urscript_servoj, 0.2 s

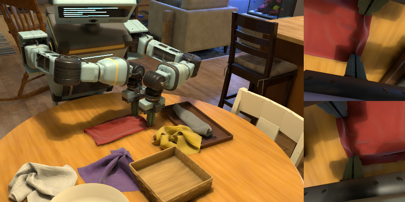R joints 130 -4 -101 100 90 -78 94, 385 105 14, 6 1 -100, 16 -99 0, 2. L joints 113 33 -81 105 84 -95 -100, 493 125 14, -4 -1 -100, -15 99 0, 2. Torso joints 291. Base. Camera 1450 -469 717, -75 47 -47, 51 86 5
servoj([2.2699, -0.0760, -1.7582, 1.7377, 1.5751, -1.3652, 1.6484]) # right
rq_move(251) # right
servoj([1.9683, 0.5719, -1.4186, 1.8284, 1.4612, -1.6571, -1.7454]) # left
rq_move(251) # left
set_torso([0.291])
set_base([0.000, 0.000, 0.0000])

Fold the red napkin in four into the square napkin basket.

servoj([2.2766, -0.0700, -1.7523, 1.7424, 1.5864, -1.3726, 1.6446]) # right
rq_move(248) # right
servoj([1.9878, 0.5688, -1.4315, 1.8230, 1.4814, -1.6514, -1.7450]) # left
rq_move(250) # left
set_torso([0.293])
set_base([0.000, 0.000, -0.0001])
